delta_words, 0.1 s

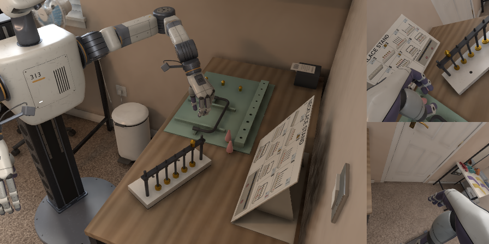R -436 655 547, 0 100 0, 39 0 -92, 96, tips 15 -12 123, 21 106 124, 4 106 125, -13 107 122, -28 104 102. L 52 729 985, 0 100 -1, -55 1 84, 26, tips 15 -27 125, 24 -67 126, 6 -68 125, -10 -40 65, -22 -40 59. Base. Camera 897, 0 62 78, 100 1 0

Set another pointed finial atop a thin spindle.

R right 0 tipaway 0 L right 9 down 13 away 59 tipaway 1 cw 4t500499500i500500500m500500500r500500500l501501501 B500500500
